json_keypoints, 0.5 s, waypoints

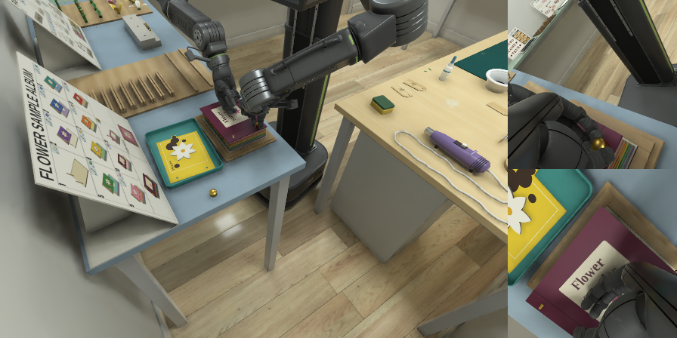R 450 164 885, 23 95 -22, -5 -21 -98, 17, tips 13 24 104, 20 55 105, 5 54 105, -8 34 56, -18 33 50. L 430 242 858, 0 -1 -100, 61 79 0, 7, tips 20 -30 103, 19 -53 105, 4 -46 104, -9 -36 47, -19 -35 43. Base. Camera 845 656 1368, -45 -46 -77, -72 69 1
{"right": {"points": [422.1, 49.8, 911.8, 450.9, 167.5, 903.7, 448.9, 159.6, 867.2], "thumb": [12.7, 24.3, 104.4], "index": [19.6, 54.8, 105.4], "middle": [5.5, 53.7, 104.9], "ring": [-8.4, 34.0, 55.8], "little": [-17.6, 33.2, 49.7]}, "left": {"points": [429.3, 243.1, 978.2, 437.8, 253.0, 858.2, 421.7, 231.9, 858.2], "thumb": [20.5, -30.4, 103.4], "index": [19.1, -53.4, 104.6], "middle": [4.0, -45.5, 103.6], "ring": [-9.0, -35.7, 47.1], "little": [-18.6, -34.8, 42.7]}, "base": [0.0, 0.0, 0.000]}

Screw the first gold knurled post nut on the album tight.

{"right": {"points": [422.4, 49.1, 906.3, 451.3, 167.3, 902.1, 449.4, 158.9, 861.1], "thumb": [12.8, 24.6, 104.4], "middle": [5.5, 62.0, 106.3], "little": [-17.9, 33.2, 49.5]}, "left": {"points": [428.6, 242.5, 977.4, 440.1, 249.6, 857.4, 417.3, 235.3, 857.4], "thumb": [19.9, -29.8, 103.7], "index": [19.2, -55.5, 104.7], "middle": [4.7, -45.7, 103.2], "ring": [-9.1, -35.8, 46.8], "little": [-18.1, -35.1, 43.5]}, "base": [0.1, 0.1, 0.000]}
